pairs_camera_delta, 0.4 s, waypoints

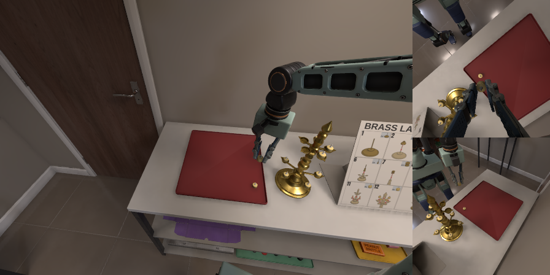R 192 61 610, 0 71 70, -85 -37 37, 21. Camera 726, 0 -71 -70

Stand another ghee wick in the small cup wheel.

position x=+121 y=-42 z=-19 rotation rx=-0.2 ry=+8.0 rz=+7.9 grip=-1
